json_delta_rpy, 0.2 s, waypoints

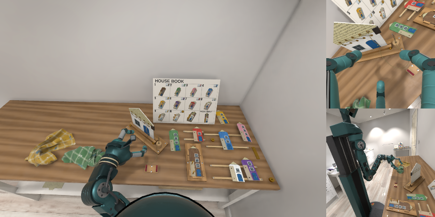R 415 139 206, 70 -29 -66, -72 -22 -66, 83, tips 0 -50 152, 43 25 153, -43 25 152. Base. Camera 110 2 755, 69 2 -72, 2 -100 0

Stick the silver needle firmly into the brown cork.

{"arm": {"position": {"x": -11.4, "y": 9.1, "z": 7.8}, "rotation": {"roll": -3.1, "pitch": -3.9, "yaw": 4.6}, "grip": 0.57, "thumb": {"thumb_x": 0.0, "thumb_y": 0.1, "thumb_z": 0.0}, "index": {"index_x": -0.6, "index_y": -0.2, "index_z": 0.3}, "middle": {"middle_x": -0.5, "middle_y": -0.1, "middle_z": -0.2}}}
